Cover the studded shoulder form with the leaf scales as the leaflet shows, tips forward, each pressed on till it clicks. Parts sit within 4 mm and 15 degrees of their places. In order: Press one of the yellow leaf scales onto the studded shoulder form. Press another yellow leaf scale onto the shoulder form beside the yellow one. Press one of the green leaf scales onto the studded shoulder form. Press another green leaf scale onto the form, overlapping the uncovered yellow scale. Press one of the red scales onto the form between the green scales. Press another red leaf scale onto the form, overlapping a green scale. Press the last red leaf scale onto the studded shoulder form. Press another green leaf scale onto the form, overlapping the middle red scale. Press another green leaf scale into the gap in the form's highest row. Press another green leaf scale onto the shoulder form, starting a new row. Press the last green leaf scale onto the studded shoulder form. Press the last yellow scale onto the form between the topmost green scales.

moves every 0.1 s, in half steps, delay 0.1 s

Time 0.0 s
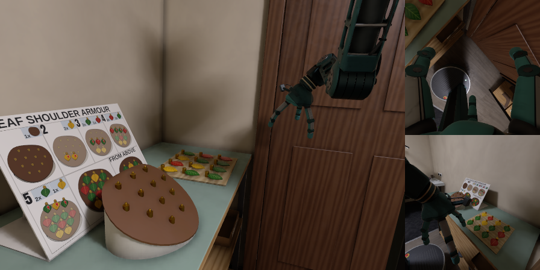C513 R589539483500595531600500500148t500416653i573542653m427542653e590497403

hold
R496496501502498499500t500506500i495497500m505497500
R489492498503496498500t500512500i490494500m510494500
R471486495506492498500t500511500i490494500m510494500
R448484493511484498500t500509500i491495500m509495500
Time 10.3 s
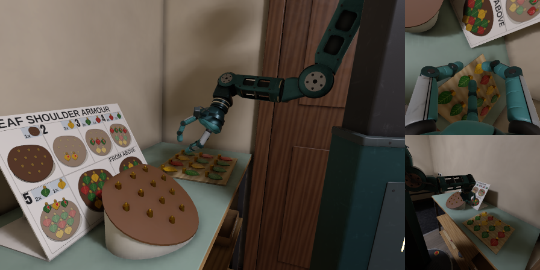C513 R490554450438577511478469592042t500470653i525515652m474515653e580498429

B507500500
B507500500
B508500500
B508500500
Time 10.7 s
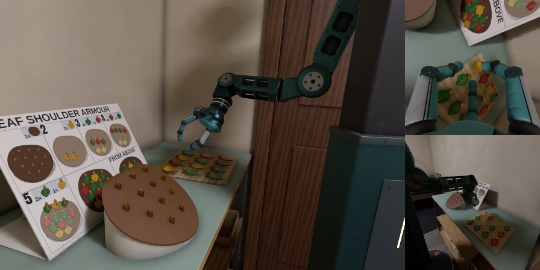C513 R490554452438577511478468592042t500470653i525515652m474515653e580498432

B509500500
B510500500
B511500500
B511500500
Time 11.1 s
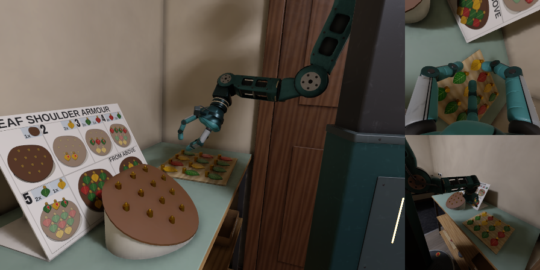C513 R490554456438577511478468592042t500470653i525515652m474515653e580498436

B511500500
B511500500
B511500500
B511500500
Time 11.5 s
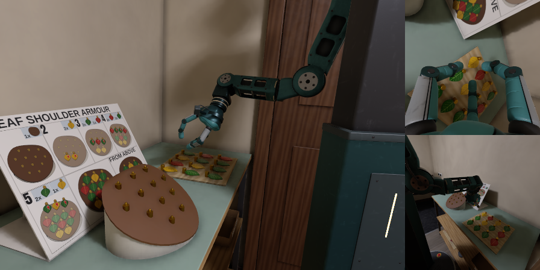C513 R490554461438577511478468592042t500470653i525515652m474515653e581498440

B511500500
B511500500
B511500500
B511500500
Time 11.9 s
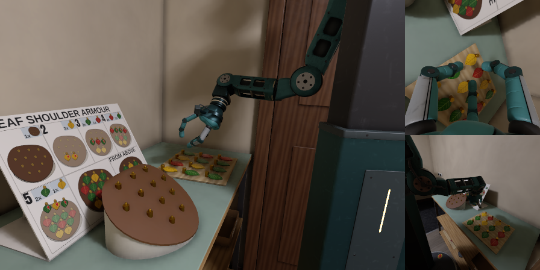C513 R490554465438577511478468592042t500470653i525515652m474515653e581498445

B511500500
B511500500
B510500500
B509500500
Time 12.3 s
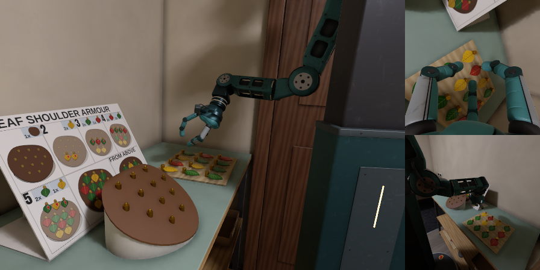C513 R490554470438577511478469592042t500470653i525515652m474515653e581498449

B508500500
B507500500
B507500500
B506500500
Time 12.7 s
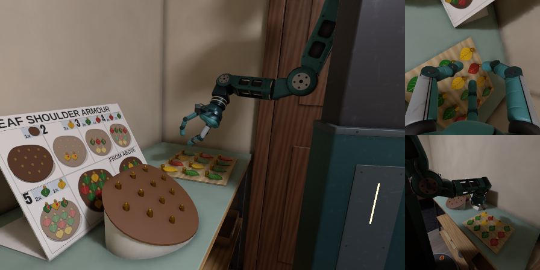C513 R490554473438577511478468592042t500470653i525515652m474515653e581498452

B505500500
B504500500
B503500500
B502500500
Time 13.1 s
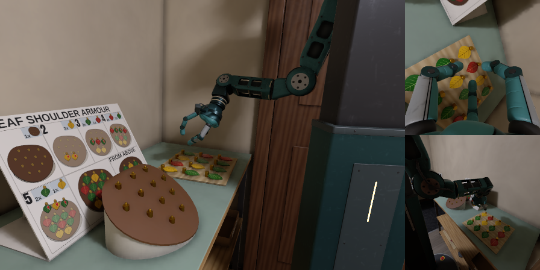C513 R490554475438577511478468592042t500470653i525515652m474515653e581498454

hold
hold
hold
hold
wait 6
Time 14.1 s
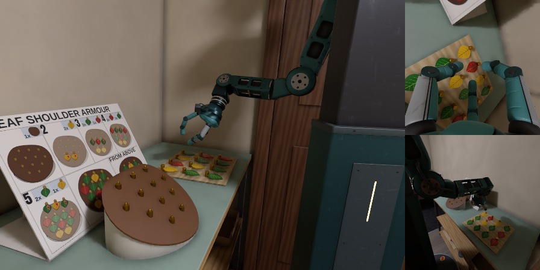C513 R490554475438577511478468592042t500470653i525515652m474515653e581498454

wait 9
R500500502
B500500502
R500500502 B500500503
R502500502 B500500504
R503500504500502500500 B500500505
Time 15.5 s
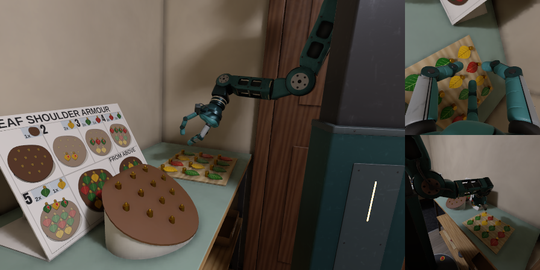C513 R490554475438577511477468592042t500470653i525515652m474515653e580498454

R503500504 B500500506
R503500505 B500500506
R504500507500502500500 B500500507
R504500509 B500500508
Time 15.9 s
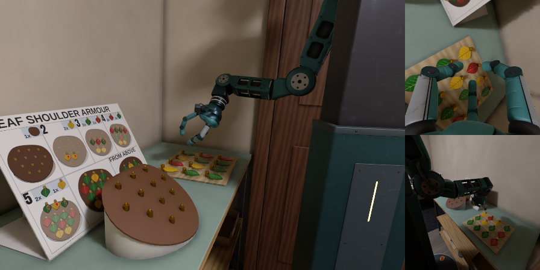C513 R490554474438577511477469592042t500470653i525515652m474515653e580498454

R504500511500504500500 B500500509
R504500511 B500500509
R506500513500504500500 B500500510
R506498513 B500500511
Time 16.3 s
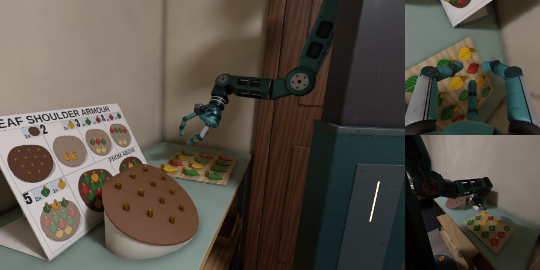C513 R489554473438577510476469592042t500470653i525515652m474515653e580498454

R508500513500504500500 B500500512
R506500515500504500500 B500500513
R508500517500504500500 B500500514
R509500519500504500500 B500500515
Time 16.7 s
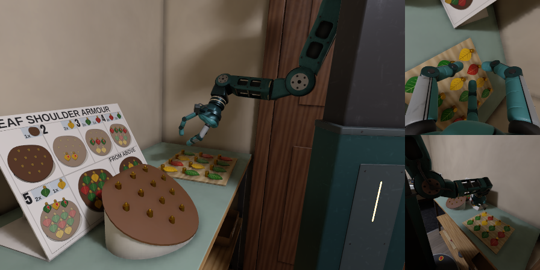C513 R489554472437577510475469592042t500470653i525515652m474515653e580498454

R510500519500506500500 B500500515
R510500521500506500500 B500500516
R510500523500506500500 B500500516
R510500523500506500500 B500500517
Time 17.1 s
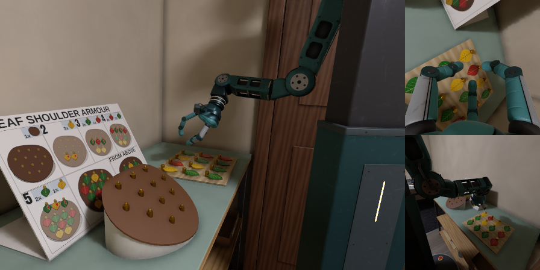C513 R489554472437577509475469592042t500470653i525515652m474515653e579499453

R510500525500508500500 B500500518
R512500525500508500500 B500500519
R511500525500506500500 B500500519
R513500528502506500500 B500500519
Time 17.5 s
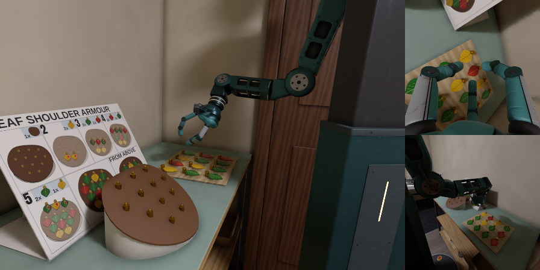C513 R489554471437577509475469592042t500470653i525515652m474515653e579499453

R513500530502508500500 B500500520
R512500530500508500500 B500500521
R512500528500508500500 B500500522
R513500530500508500500 B500500522
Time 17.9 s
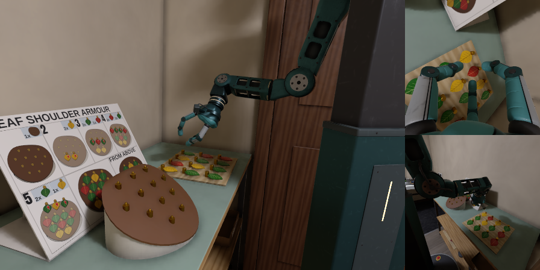C513 R488554471437577509474468591042t500470653i525515652m474515653e579499452

R515500533500508500500 B500500523
R514500533500510500500 B500500523
R514500533500510500500 B500500524
R515500533500510500500 B500500524
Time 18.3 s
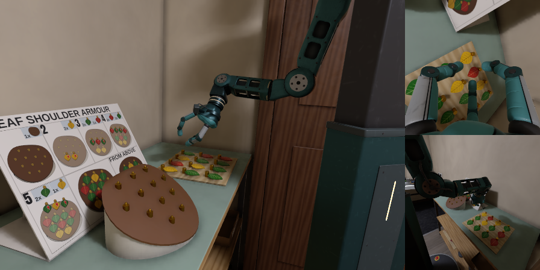C513 R488554470437577509474469591042t500470653i525515652m474515653e578499451

R517500536500508500500 B500500524
R516500536500510500500 B500500524
R515500536500510500500 B500500525
R515500537500510498500 B500500526
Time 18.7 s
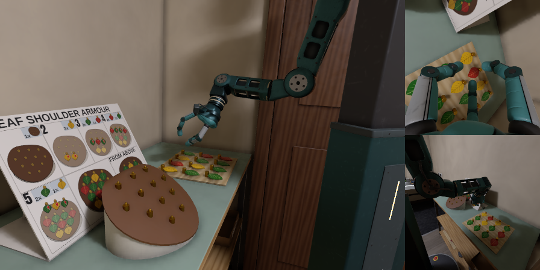C513 R488554469437577508473469591042t500470653i525515652m474515653e578499451

R516500537500510498500 B500500526
R515498538502510500500 B500500526
R517500538500510500500 B500500526
R518500539500510500500 B500500526
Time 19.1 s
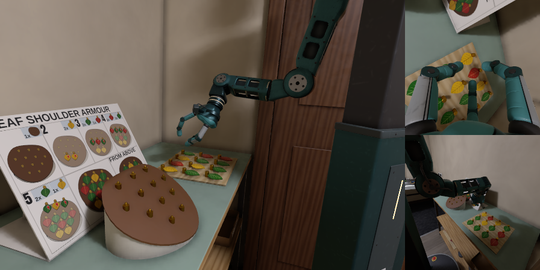C513 R488554469437578508473469591042t500470653i525515652m474515653e577500450

R519500540500510500500 B500500526
R516500540502510501500 B500500527
R516500540500510500500 B500500527
R517500539500512500500 B500500527
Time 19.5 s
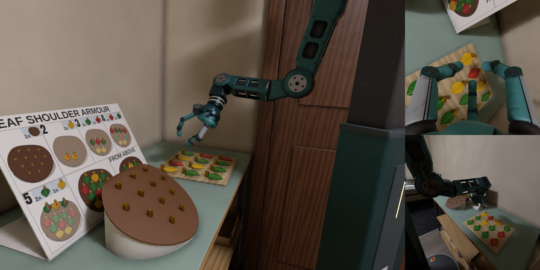C513 R487554469437577507472469591042t500470653i525515652m474515653e577500449

R518500540500512500500 B500500527
R518500540500510500500 B500500527
R517500541500510500500 B500500527
R518500542501512498500 B500500527
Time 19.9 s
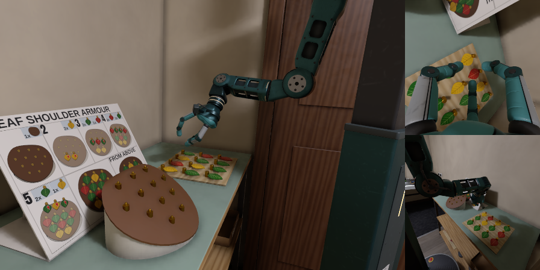C513 R487554468437577507472469591042t500470653i525515652m474515653e576500448

R517500542501512498500 B500500527
R517500540500510500500 B500500527
R516500541502510501500 B500500526
R516500539502510501500 B500500527
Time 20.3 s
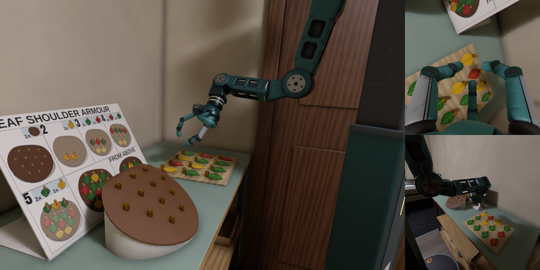C513 R487554469437577508472468591042t500470653i525515652m474515653e576500447

R516500540500512500500 B500500526
R517500541500512500500 B500500526
R518500542500510500500 B500500526
R516500540500510500500 B500500526
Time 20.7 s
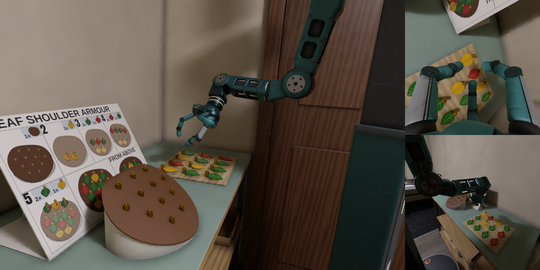C513 R487554469437577508472468591042t500470653i525515652m474515653e575500446

R516500538500510500500 B500500526
R517500537500510500500 B500500525
R518500538501510498500 B500500525
R517500539501510498500 B500500524
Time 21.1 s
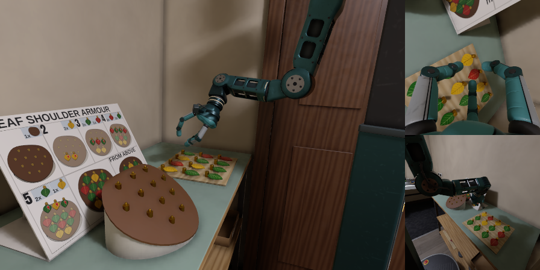C513 R487554468437577507472469591042t500470653i525515652m474515653e574500445

R515500538500510500500 B500500524
R515500536500510500500 B500500524
R515500537500510500500 B500500524
R515500535500510500500 B500500523
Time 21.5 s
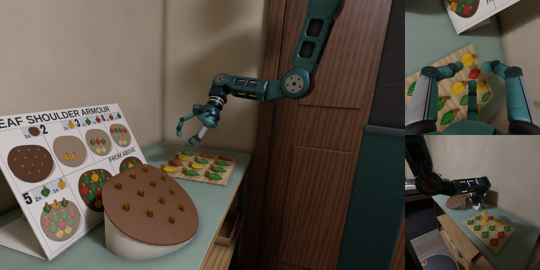C513 R487554468437577507472469591042t500470653i525515652m474515653e574500444

R515500536500510500500 B500500522
R515500534500510500500 B500500521
R515500535500510500500 B500500521
R513500533500508500500 B500500521
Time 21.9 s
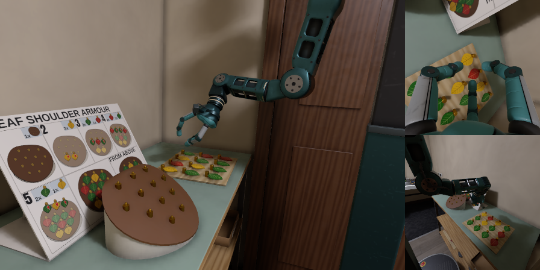C513 R488554469437577508473469591042t500470653i525515652m474515653e573500443

R514500532501508499500 B500500520
R512500531501508499500 B500500519
R513500530500508500500 B500500519
R512500530500508500500 B500500518
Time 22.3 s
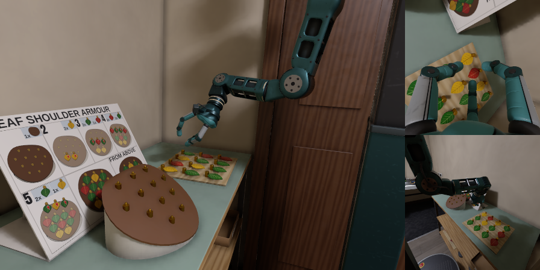C513 R487554469437578508473469591042t500470653i525515652m474515653e573500442

R513500529500508500500 B500500517
R512500527500508500500 B500500517
R510500526500508500500 B500500517
R510500526500506500500 B500500516
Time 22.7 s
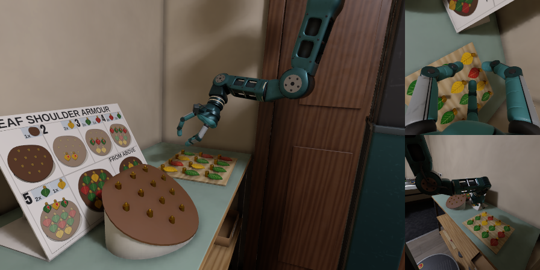C513 R488554469437578508473469591042t500470653i525515652m474515653e572500442

R511500525501506502500 B500500514
R511500525500506500500 B500500513
R511500522502506499500 B500500513
R509500521502506499500 B500500513
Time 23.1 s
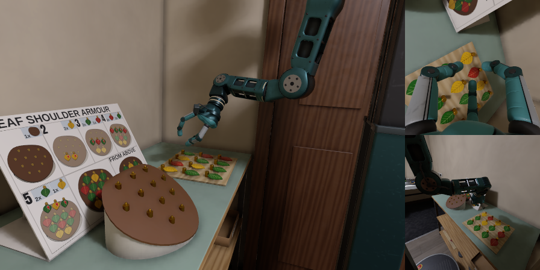C513 R488554470437577508473468591042t500470653i525515652m474515653e572500441

R508500519500506500500 B500500512
R508500519500506500500 B500500510
R506500518500504500500 B500500509
R508500517500504500500 B500500509
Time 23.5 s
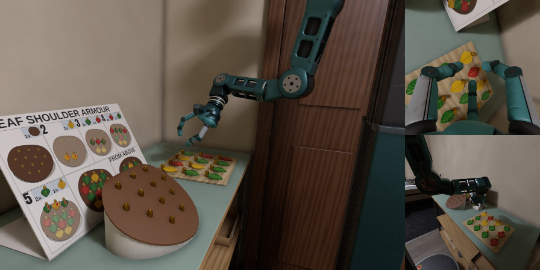C513 R488554471437577509474469591042t500470653i525515652m474515653e572500441

R506500515500504500500 B500500509
R505500514500504500500 B500500508
R505500514500504500500 B500500506
R505500511 B500500505
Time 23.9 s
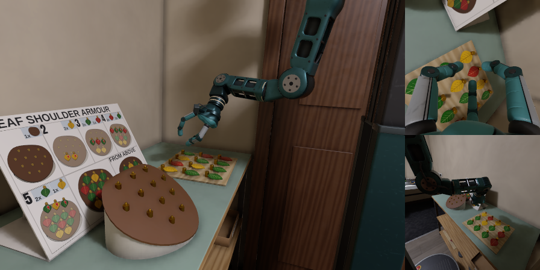C513 R488554471437577509474469591042t500470653i525515652m474515653e572500441

R504500509500502500500 B500500504
R504500509500502500500 B500500504
R503498508 B500500503
R502498506500502500500 B500500502
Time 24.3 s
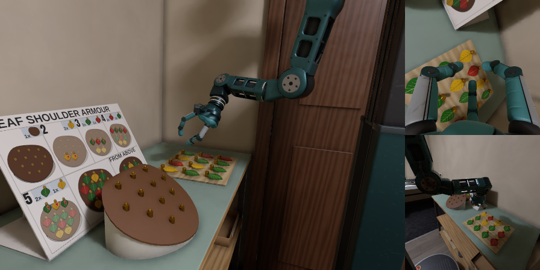C513 R489554472437577509475469592042t500470653i525515652m474515653e571500441

R501500504
R502500503
R502500503
R502500503500502500500
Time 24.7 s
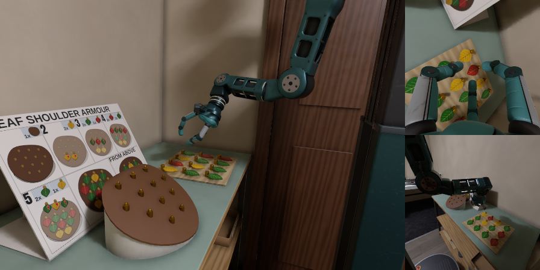C513 R489554472437577509475469592042t500470653i525515652m474515653e571500441

hold
hold
hold
R501506504
R502512513
